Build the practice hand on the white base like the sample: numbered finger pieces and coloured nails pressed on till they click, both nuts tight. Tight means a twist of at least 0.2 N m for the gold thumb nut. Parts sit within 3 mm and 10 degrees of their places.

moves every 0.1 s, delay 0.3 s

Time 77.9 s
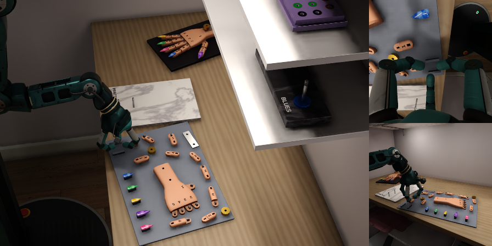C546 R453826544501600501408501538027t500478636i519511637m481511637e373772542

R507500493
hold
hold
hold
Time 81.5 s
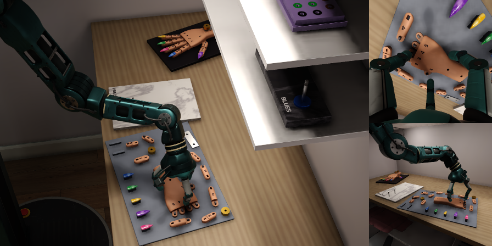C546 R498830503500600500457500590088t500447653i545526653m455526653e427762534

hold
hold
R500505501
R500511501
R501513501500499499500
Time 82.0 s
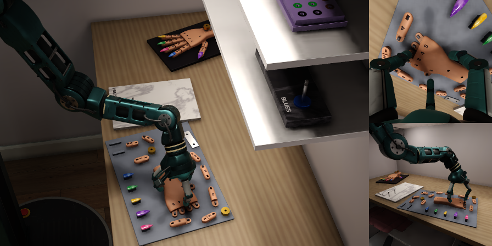C546 R498831503500600500457500590088t500447653i545526653m455526653e427762534

R501512500
R500510500
R499507500
hold
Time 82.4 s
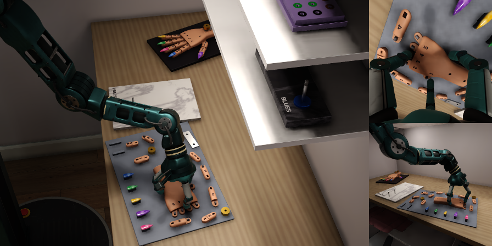C546 R498835503500600500457500590088t500447653i545526653m455526653e428762534

hold
hold
Rt500505500i496498500m504498500
hold
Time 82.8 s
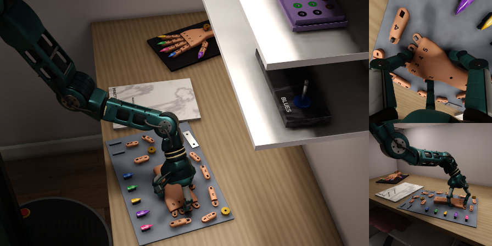C546 R498838503501600500457500590088t500447653i545526653m455526653e428762534

Rt500505500i496498500
Rt500500499i500500499m504498500
Rm504497500
hold
Rm505497499
Rt500504500i495497500
Rt500513499i484491498m515491497
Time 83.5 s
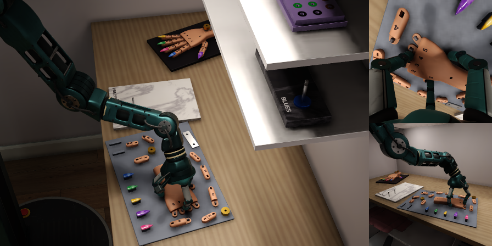C546 R498838503501600500457500590081t500450652i543525652m459523652e428762534

Rt500521496i474485493m526485492
Rt500523495i471483492m529483490
hold
R500498500
R500494500
R501489500i472484491
R501486500
R500483500
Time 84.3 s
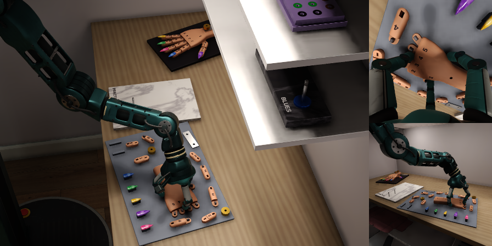C546 R498837503500600500457500590077t500453652i541523652m461523652e428762534

R500483500
R500487500
R500494500
hold
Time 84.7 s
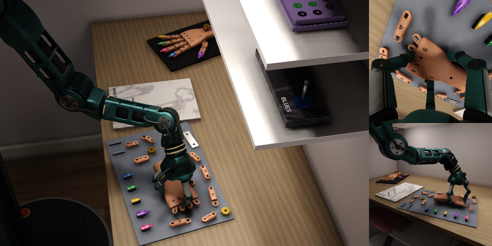C546 R498831503501600500457501590077t500453652i541523652m461523652e426763534

hold
hold
R499487505500498501500
R497475512500495501500
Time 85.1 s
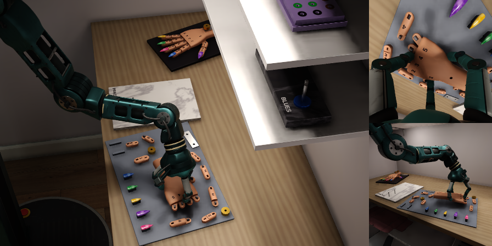C546 R498829503500600500457500590077t500453652i541523652m461523652e426763534

R492475529500489500500
R487482546500483500500
R484491556500480500500i471485491
R484497559501478500500i471485491
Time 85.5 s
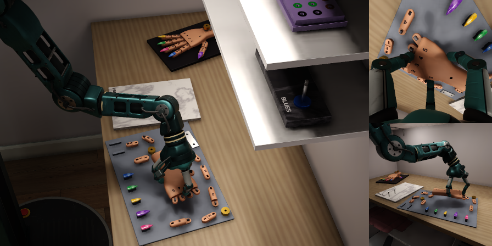C546 R496821509500600499449501586077t500453652i541523652m461523652e422765537

R485500559501477501500i471485491
R485500559501478501500i471485491
R484500559501478500500i471485491
R484500559501478500500i471485491
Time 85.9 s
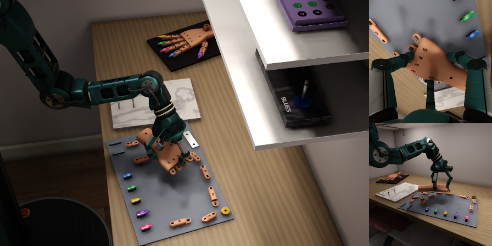C546 R490819534500600499424501565077t500453652i541523652m461523652e411769544

R484499560501478500500i471485491
R484499560501477501500i471485491
R485500559501477501500i471486491
R485500559501478500500i471486491
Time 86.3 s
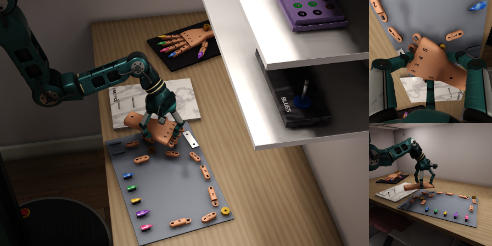C546 R483819560501600499407501537077t500453652i541523652m461523652e404771549

R485500559501478500500i471486491
R485501557501479501500i471486491
R488504546500483501500i471486491
R491507534500487500500i471486491
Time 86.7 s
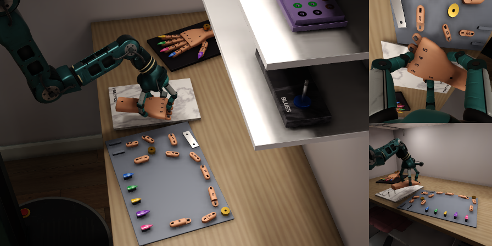C546 R477819586501600499400501503077t500453652i541523652m461523652e403771553

R496507518501493500500i471486491
R499507505i471486491
Ri471486491
Ri471486491
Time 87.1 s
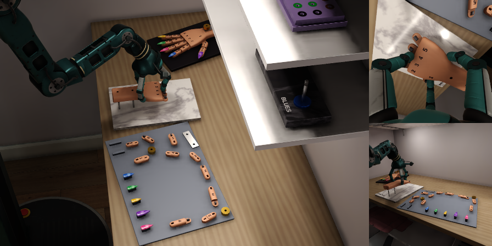C546 R473822602501600499401500483077t500453652i541523652m461523652e404770558

Ri471486491
Ri471486491
Ri471486491
Ri471486491
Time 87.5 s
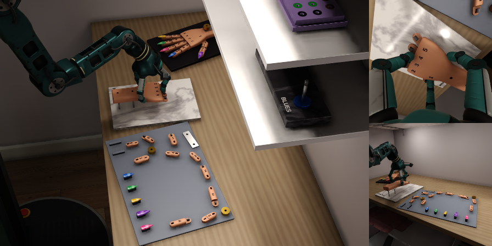C546 R473823602500600499401500483077t500453652i541523652m461523652e404770558

Ri471486491
Ri470486491
Ri470487491
R500500501i470487491
R500500501501500501500i470487491
R500501501i470487491
R500503500i470487491
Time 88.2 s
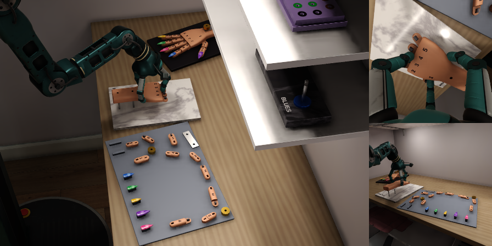C546 R473823602500600499401500483077t500453652i541523652m461523652e404770558

R500505500i470487491
R500505500i470487491m528484491
R500505500i470487491
R500505500i470487491
